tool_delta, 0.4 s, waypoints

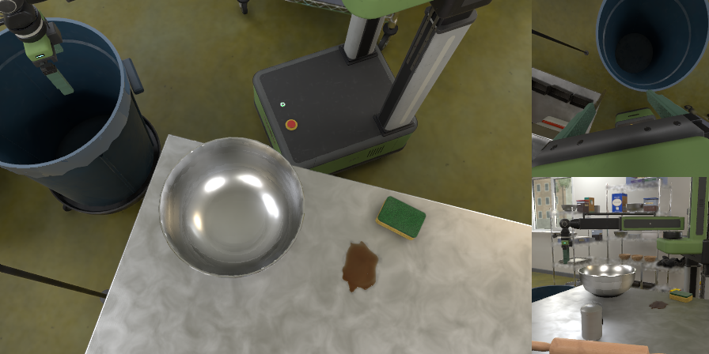R -502 949 614, 0 100 0, -34 0 94, 110. Camera 1053, -1 94 33, 100 1 0

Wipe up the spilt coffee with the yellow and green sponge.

R500500464
